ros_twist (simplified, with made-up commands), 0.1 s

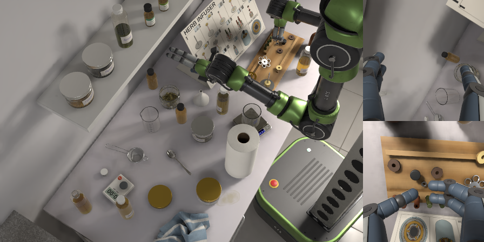R 491 -177 67, -14 0 -99, -41 91 6, 15, tips 0 -17 129, 12 16 131, -12 16 130. L 550 334 305, 92 14 -36, -27 -43 -86, 126, tips 0 75 145, 12 -74 147, -12 -74 147. Base. Camera -200 951 1588, 39 -30 -87, -68 -74 -5

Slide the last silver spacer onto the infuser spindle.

right_twist: {linear: {x: 0.000, y: 0.002, z: -0.032}, angular: {x: -0.03, y: 0.05, z: 0.05}}
right_gripper: {position: 0.015}
right_thumb: {thumb_x: 0.000, thumb_y: 0.000, thumb_z: 0.000}
right_index: {index_x: 0.000, index_y: 0.000, index_z: 0.000}
right_middle: {middle_x: 0.000, middle_y: 0.000, middle_z: 0.000}
left_twist: {linear: {x: 0.000, y: 0.000, z: 0.000}, angular: {x: 0.00, y: 0.00, z: 0.00}}
left_gripper: {position: 0.126}
left_thumb: {thumb_x: 0.000, thumb_y: 0.000, thumb_z: 0.000}
left_index: {index_x: 0.000, index_y: 0.000, index_z: 0.000}
left_middle: {middle_x: 0.000, middle_y: 0.000, middle_z: 0.000}
cmd_vel: {linear: {x: 0.000, y: 0.000}, angular: {z: 0.00}}
